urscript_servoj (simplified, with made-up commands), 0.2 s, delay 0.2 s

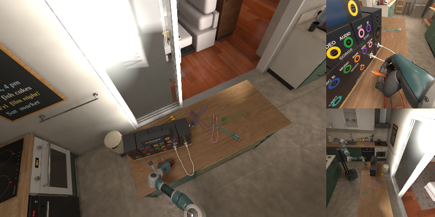R joints 44 104 -62 106 -133 76 -27, 382 -648 1000, 50 -26 -82, -53 -85 -5, 1, tips 17 34 106, 19 55 108, 6 45 63, -10 43 56, -22 42 51. Torso joints 708. Base. Camera 88 -542 2213, 41 -35 -84, -79 -59 -14
servoj([0.7750, 1.8073, -1.0778, 1.8519, -2.3292, 1.3221, -0.4641])
rq_move(254)
set_thumb([0.017, 0.034, 0.106])
set_index([0.019, 0.055, 0.108])
set_middle([0.006, 0.045, 0.063])
set_ring([-0.010, 0.043, 0.056])
set_little([-0.022, 0.042, 0.051])
set_torso([0.708])
set_base([0.000, 0.000, 0.0000])

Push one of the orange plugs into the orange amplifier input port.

servoj([0.7190, 1.5584, -1.0767, 1.5063, -2.3747, 1.3736, -0.5031])
rq_move(255)
set_thumb([0.019, 0.046, 0.101])
set_index([0.021, 0.044, 0.101])
set_middle([0.006, 0.044, 0.063])
set_ring([-0.011, 0.042, 0.056])
set_little([-0.021, 0.041, 0.052])
